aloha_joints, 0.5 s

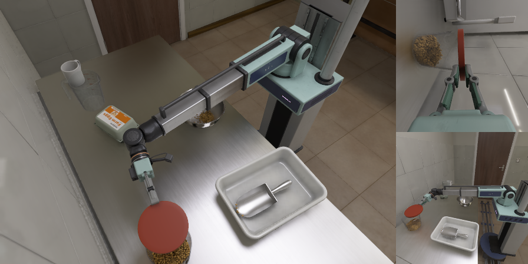R joints -3 86 164 179 82 -74 -1, 901 256 174, 22 96 -15, 4 14 99, 12. Torso joints 685. Base. Camera 992 629 990, -35 -50 -79, -82 58 0
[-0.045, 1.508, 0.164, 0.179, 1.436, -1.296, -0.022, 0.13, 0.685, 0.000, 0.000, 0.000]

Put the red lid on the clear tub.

[-0.093, 1.515, 0.176, 0.191, 1.426, -1.294, -0.017, 0.00, 0.685, 0.000, 0.000, 0.000]
